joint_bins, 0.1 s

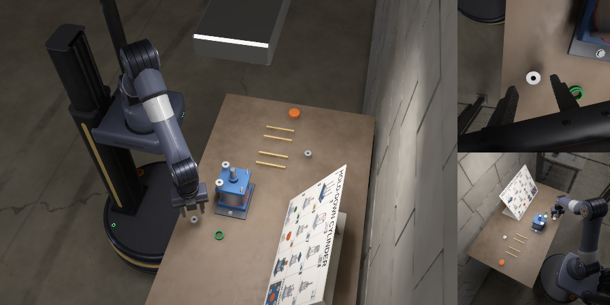R joints 48 42 86 0 51 14, 372 -350 71, 0 0 -100, 89 46 0, 50. Torso joints 532. Base. Camera 755 -1036 1345, -21 58 -78, 96 27 -5

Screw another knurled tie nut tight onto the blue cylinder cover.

128 128 128 128 127 128 116 128 128 128 128
